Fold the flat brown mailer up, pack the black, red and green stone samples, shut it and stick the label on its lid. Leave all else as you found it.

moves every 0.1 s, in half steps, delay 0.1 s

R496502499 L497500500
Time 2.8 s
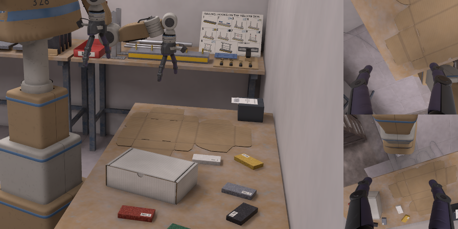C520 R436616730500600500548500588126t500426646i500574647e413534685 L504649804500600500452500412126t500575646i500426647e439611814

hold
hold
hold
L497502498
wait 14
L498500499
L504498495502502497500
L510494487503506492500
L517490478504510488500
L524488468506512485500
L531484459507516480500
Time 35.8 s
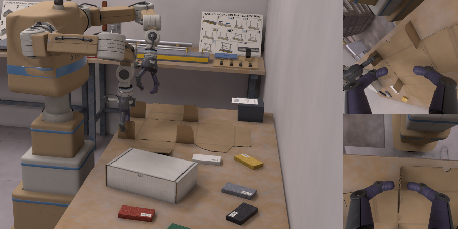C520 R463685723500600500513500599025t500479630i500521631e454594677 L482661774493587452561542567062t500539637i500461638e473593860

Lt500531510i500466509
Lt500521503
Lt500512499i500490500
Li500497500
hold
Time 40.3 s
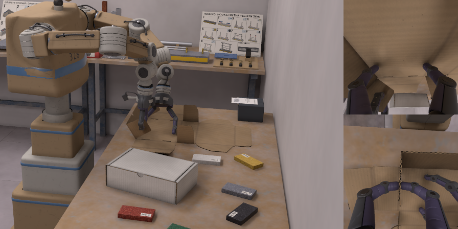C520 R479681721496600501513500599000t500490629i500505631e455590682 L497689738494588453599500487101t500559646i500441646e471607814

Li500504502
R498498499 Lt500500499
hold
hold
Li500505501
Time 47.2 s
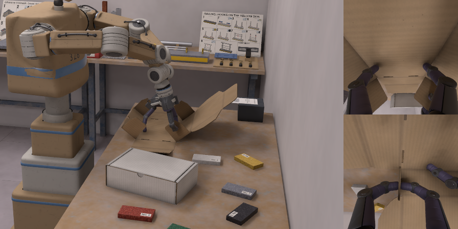C520 R513680717532595496512500599000t500491630i500505630e456592686 L496689738493588453599500487101t500559646i500441646e471607814

R503500500t500505497i500492495
R506500499500502500500t500500499i500499500 Lt500496500i500512502
R504500498t500498500i500502500
R503496500t500496500i500504500
R499466502t500490500i500513499e496462505 Lt500496501
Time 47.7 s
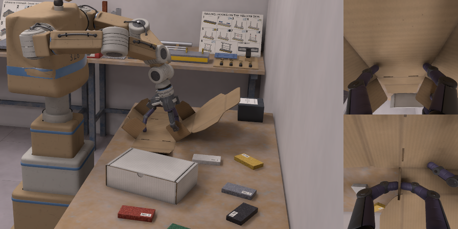C520 R515680716532595496513500599002t500489630i500507631e456592687 L496689738493588453599501487101t500559645i500442646e471607813

R497436500500496500500t500498500i500504500
R490438493504480498500t500490501i500512500
R485460484506462495500t500483502i500519501
R483476477509448492500t500484502i500518501
R479488474513438490500
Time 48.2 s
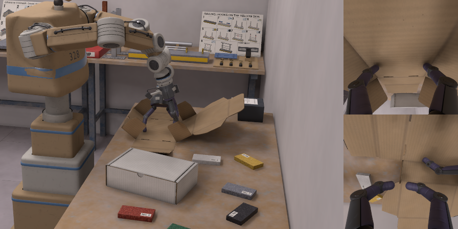C520 R513667714535593505493497600037t500472632i500525631e451582674 L496689738493588453599501487101t500559646i500442647e471607813

R479494474514434491500
R479494474513434490500t500499499 Lt500495501
R481496475513432490500e463500447
R481502478513432490500t500499502i500506507e472500464 Lt500495502
R480514480513432490500t500495507
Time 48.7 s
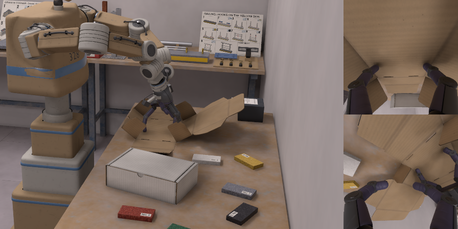C520 R507664708530588537436489576050t500466631i500533632e440584656 L496689738493588453599501487101t500559646i500442646e471607814

R480528483513432490500i500504505 Li500512502
R482544484514432488500 Lt500495501
R483556490514434488500
R483562492511432488500e535550539
R485558496510436490500e542550554
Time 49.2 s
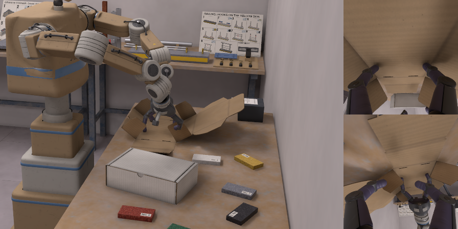C520 R502674704507579560403491522060t500462639i500538638e445595659 L496689738494588453599500487100t500559647i500441647e471607814

R490534500508462493500e525530537 Li500513502
R496512499502486497500 Lt500495500
hold
hold
hold
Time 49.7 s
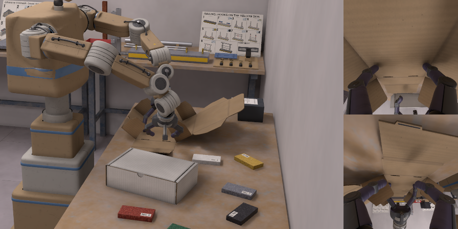C520 R500680704495577564400495498060t500461638i500538638e448600664 L496689738493588453599500487101t500559646i500441647e471607814

Rt500490502i500509503 Lt500495501i500514502
Rt500469503i500530504
Rt500450495i500548498
Rt500451486i500551488
Rt500470486i500536485
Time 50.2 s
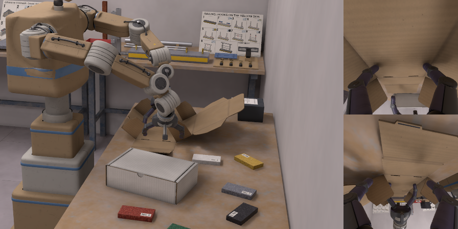C520 R500680704495577564400495498126t500412636i500584639e448600664 L496689738493588453599500487101t500559646i500442647e471607814

Rt500486490
hold
hold
R502516514 Li500514502
R503532525
